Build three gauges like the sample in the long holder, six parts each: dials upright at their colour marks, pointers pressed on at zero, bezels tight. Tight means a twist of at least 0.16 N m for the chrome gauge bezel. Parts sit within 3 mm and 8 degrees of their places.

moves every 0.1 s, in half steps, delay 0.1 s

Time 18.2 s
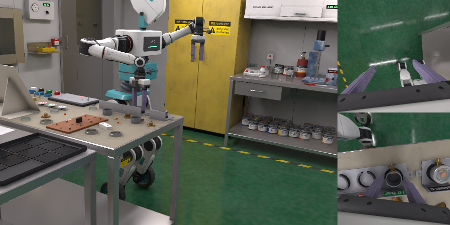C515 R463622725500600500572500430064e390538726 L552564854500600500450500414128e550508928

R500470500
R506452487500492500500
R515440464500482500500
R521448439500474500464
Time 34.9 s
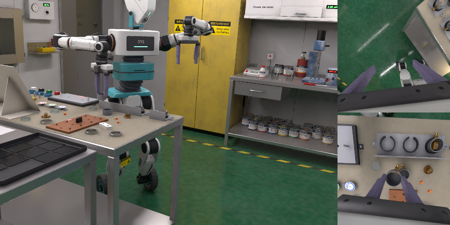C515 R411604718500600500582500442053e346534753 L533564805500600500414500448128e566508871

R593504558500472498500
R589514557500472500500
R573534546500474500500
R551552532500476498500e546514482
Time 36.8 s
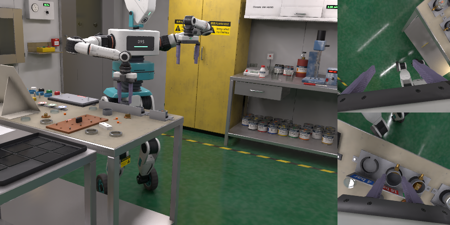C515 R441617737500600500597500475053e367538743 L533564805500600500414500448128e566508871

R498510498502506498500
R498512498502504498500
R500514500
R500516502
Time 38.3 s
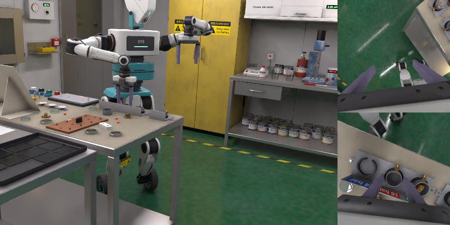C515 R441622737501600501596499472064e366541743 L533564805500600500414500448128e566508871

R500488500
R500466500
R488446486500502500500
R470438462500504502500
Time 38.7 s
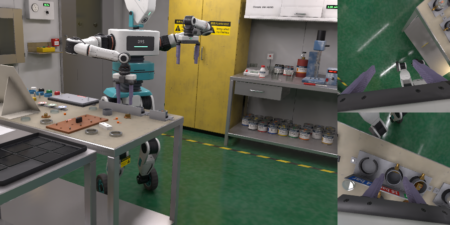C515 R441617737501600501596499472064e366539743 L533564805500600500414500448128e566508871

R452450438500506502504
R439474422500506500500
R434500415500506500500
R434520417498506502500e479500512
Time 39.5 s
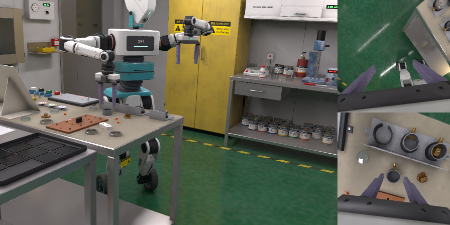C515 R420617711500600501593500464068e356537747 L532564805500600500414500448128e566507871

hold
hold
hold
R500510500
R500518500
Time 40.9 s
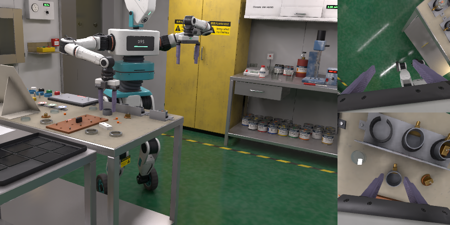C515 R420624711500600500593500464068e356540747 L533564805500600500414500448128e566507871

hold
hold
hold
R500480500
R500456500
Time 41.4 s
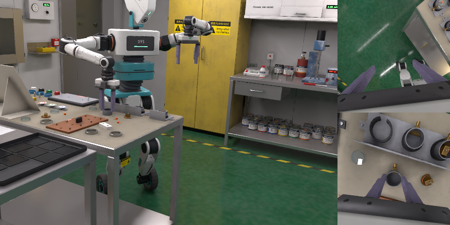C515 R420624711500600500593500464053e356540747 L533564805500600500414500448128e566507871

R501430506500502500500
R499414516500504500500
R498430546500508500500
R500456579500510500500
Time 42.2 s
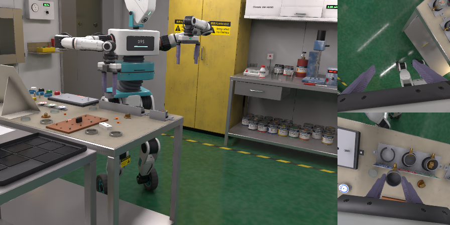C515 R420603732500600499590499456053e347535753 L533564805500600500414500448128e566507871

R500536577504510499500
R498554553504510499500
R499554526
R501542508
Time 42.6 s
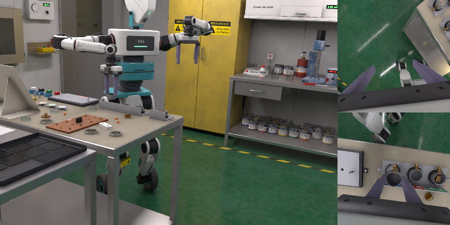C515 R419611748500600500586500449053e344537754 L533564805500600500414500448128e566507871

R502522502
R500508500
R500502500
hold
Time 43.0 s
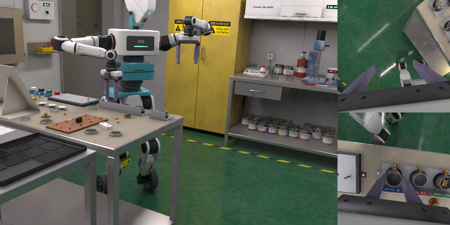C515 R419617749501600500586500449053e345538754 L533564805500600500414500448128e566507871

hold
R500506500
R498512500500500502500
R498514500
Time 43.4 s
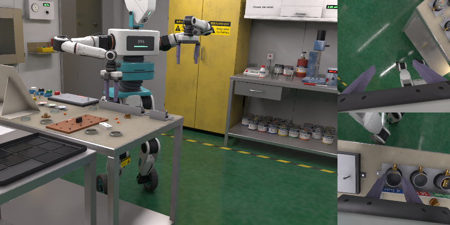C515 R419618749500600500586500449053e345538754 L533564805500600500414500448128e566507871

R500514498
R500514498
R500514500
R500510500
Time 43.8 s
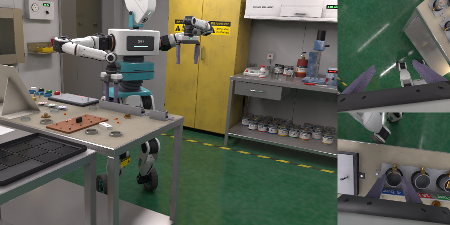C515 R419621749500600500586500449053e346539754 L533564805500600500414500448128e566507871

R500506500
hold
hold
R500502500500500500511
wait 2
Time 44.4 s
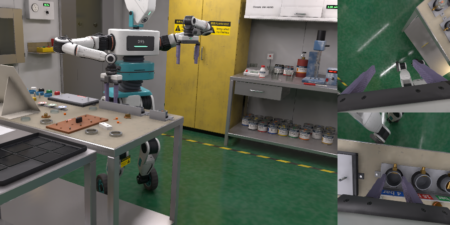C515 R419622749500600500586500449053e346540754 L533564805500600500414500448128e566507871

hold
hold
hold
R500488500
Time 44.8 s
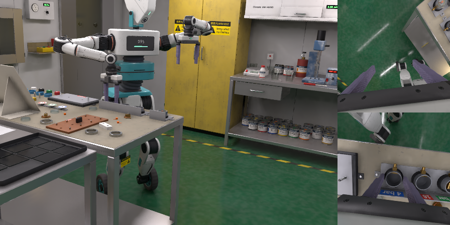C515 R419622749500600500586500449064e346540754 L533564805500600500414500448128e566507871

R500468500
R484450497500498500500
R456440494500496500500
R428448491500496500496
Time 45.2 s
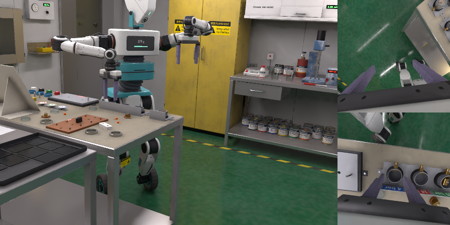C515 R417614749500600500587500450064e344538755 L533564805500600500414500448128e566507871

R407472485500494500500
R397490483
R395498483500496502500
R395500483500494502500
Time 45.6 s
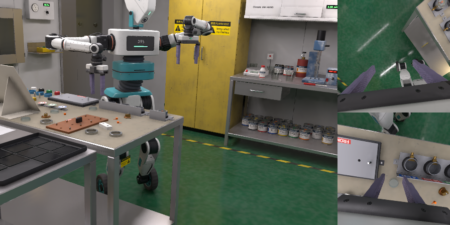C515 R396609746501600500588499453060e328537771 L532564805500600500414500448128e566507871

R393502482500494502500e458510584 Le500500500
R393502482500494502500e467514579
R395500483500494502500e477510569
R395500485e482504562
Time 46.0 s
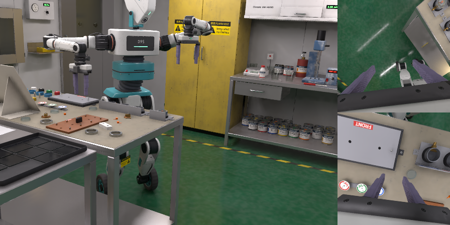C515 R373609742501600500590499457060e318539791 L532564805500600500414500448128e566508871

R395500483500496502500e486500556
R395502483500494502500e492504545
R395506483500494502500
R405520485500494502500
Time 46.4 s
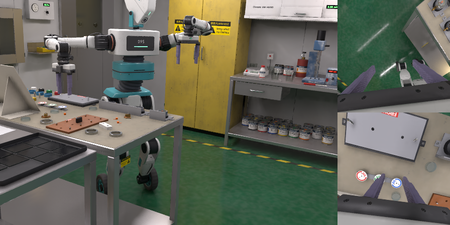C515 R350609738501600500592499461060e315540803 L533563805500600500414500448128e566508871

R421542487500496502500
R447552490500496502500
R476548496e500504500
R496534497e500508498
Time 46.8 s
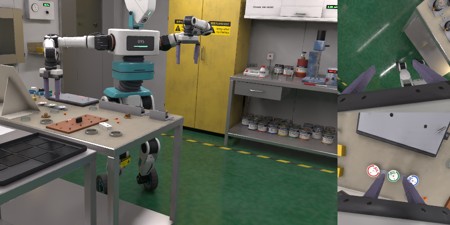C515 R335618736501600501593500464060e314539807 L532564805500600500414500448128e566507871

R502516498
hold
hold
hold
R500512498
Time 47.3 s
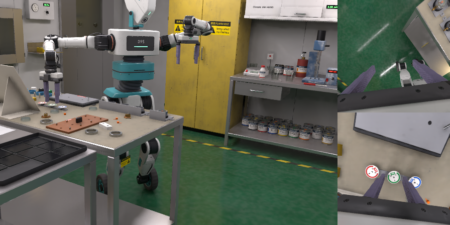C515 R335621736500600500593500464060e314540806 L533563805500600500414500448128e566508871

R500524498
R500520498
R500508498
hold
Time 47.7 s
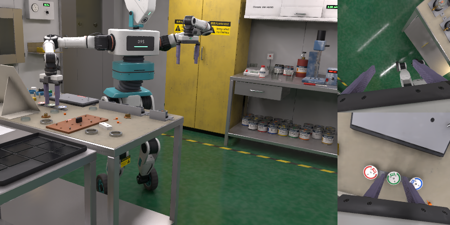C515 R335625735500600500593500464060e314540805 L532564805500600500414500448128e566508871

hold
R500500502500500500479
hold
R500500500
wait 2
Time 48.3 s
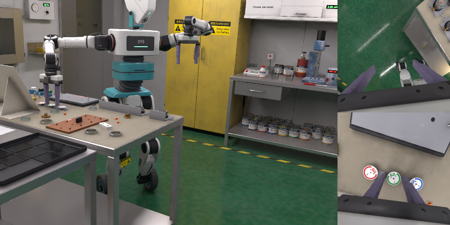C515 R335625735500600500593500464060e314540805 L533564805500600500414500448128e566508871

hold
hold
R500500500500500500493
R500500500500500500504
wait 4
R500478500
R504452501
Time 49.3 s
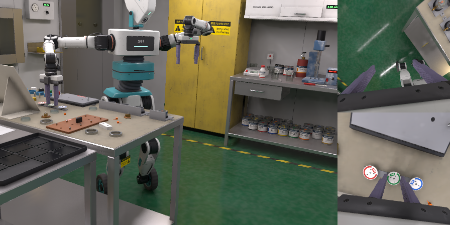C515 R335624735500600500593500464044e314540805 L533564805500600500414500448128e566508871

R523432498500504500500e499502504
R545428496500510500500e503504486
R574448493500512500500e506502467
R599476492502512500500
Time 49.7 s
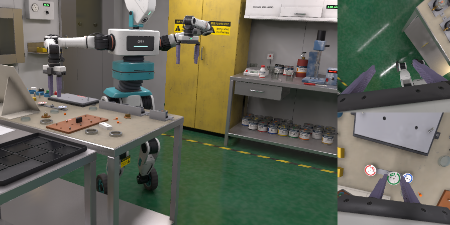C515 R342610735500600499591500459044e314540806 L532563805500600500414500448128e566507871

R610492490502512498500
R612498490500512498500
R612500490498512498500
R609500492498512498500
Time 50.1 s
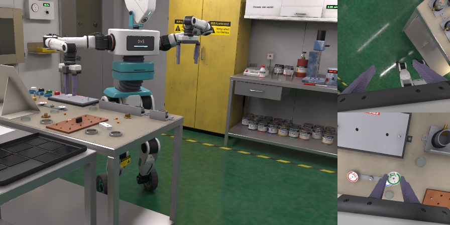C515 R366608733499600500587501451044e317539792 L533564805500600500414500448128e566507871

R609500492500514498500
R609500492500514498500
R610500490500512498500
R610500490500512498500
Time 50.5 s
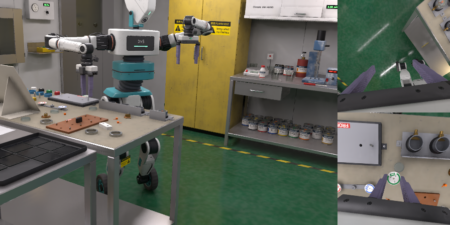C515 R390608731500600500582500442044e326537774 L533564805500600500414500448128e566507871

R609500492500512498500
R609500492498514498500e579490427 Le500500502
R610500490498514500500
R610498490500512500500
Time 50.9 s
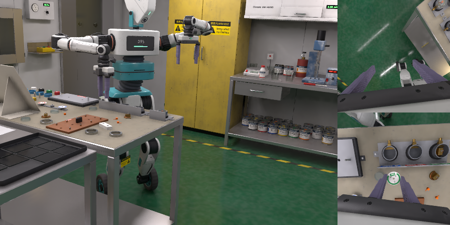C515 R415608729500600500576500434044e342536756 L533564805500600500414500448128e566507871

R609500492500512498500
R609500492498512498500
R610500490498512498500
R610502490498512498500
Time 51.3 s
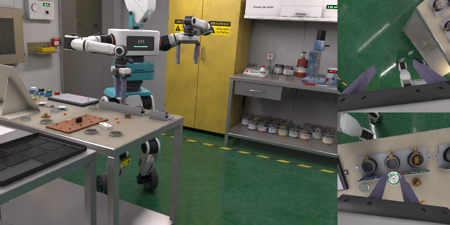C515 R439608727499600500569501428044e363535744 L532563805500600500414500448128e566507871

R607510491498512498500
R597522492498512498500e594506487
R566534494498510498500
R531540496498506500500
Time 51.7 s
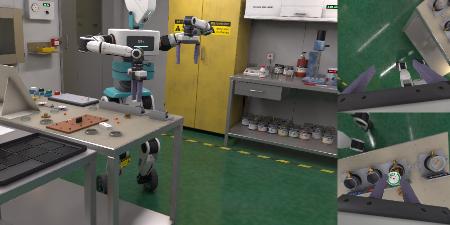C515 R461612725500600500562500422044e386536739 L533563805500600500414500448128e566507871

R509530496
R500512498500500498500
R498502500
hold
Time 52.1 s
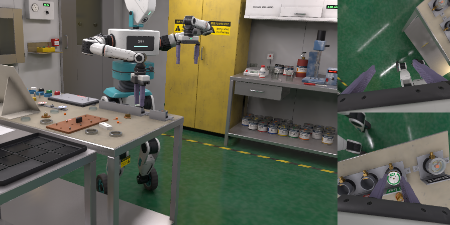C515 R463617725500600500561500420044e390539739 L533564805500600500414500448128e566507871

hold
R500506500
R500512500500500502500
R500514500
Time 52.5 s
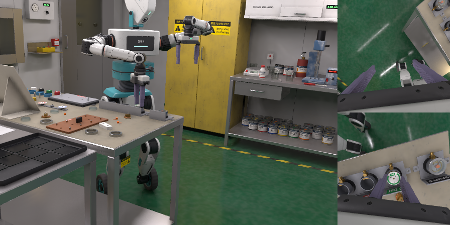C515 R463618725500600500561500420044e390539739 L533564805500600500414500448128e566507871

R500514500
R500510500
hold
R500502500
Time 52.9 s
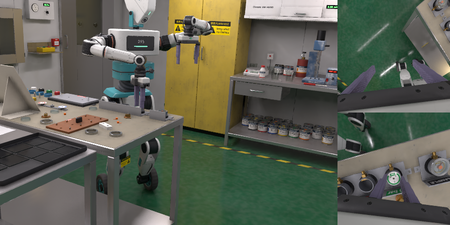C515 R463620725500600500561500420044e391540739 L533564805500600500414500448128e566507871

hold
hold
R500502500500500500510
R500502500500500500508
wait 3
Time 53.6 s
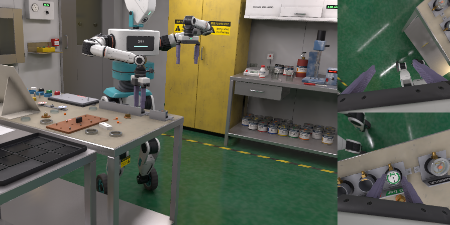C515 R463620725500600500561500420053e391540739 L533564805500600500414500448128e566507871

hold
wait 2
R498482498
R495462493
R481450472
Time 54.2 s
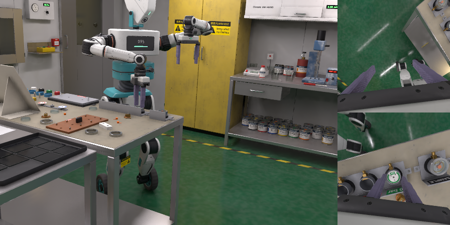C515 R463619725499600500561501420052e390540739 L533564805500600500414500448128e566507871

R461452448500500500476
R448466429
R442486420
R440498418
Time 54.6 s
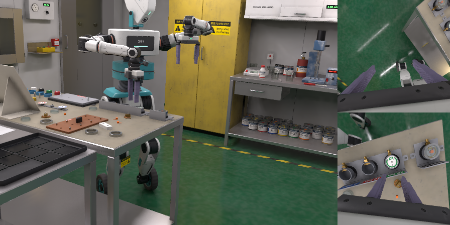C515 R454609712500600500561500420039e385536739 L532564805500600500414500448128e566507871

R440502418
R440512420
R445524425
R461542446
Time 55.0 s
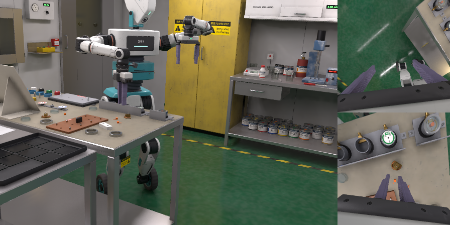C515 R441610695500600501561501420028e381537739 L533564805500600500414500448128e566507871

R479554472
R492552488
R499540496
R500524500
